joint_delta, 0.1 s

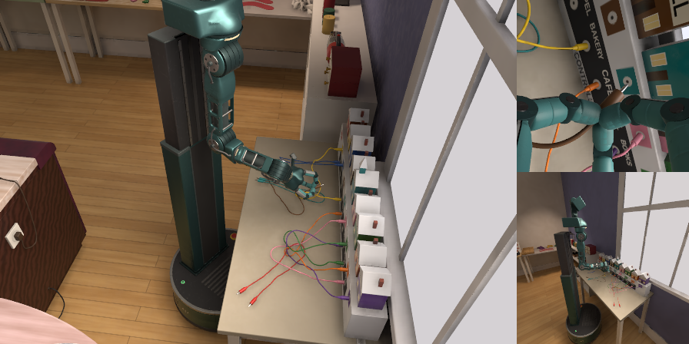R joints -2 -10 106 42 -101 -1, 381 172 174, 52 62 -59, 84 -28 46, 1, tips 0 -11 137, 5 3 134, -9 5 138. Torso joints 826. Base. Camera 939 -867 1309, -47 57 -67, 77 64 2

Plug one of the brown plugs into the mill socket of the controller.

R503532410504597563499t500511492i491495493m515491487
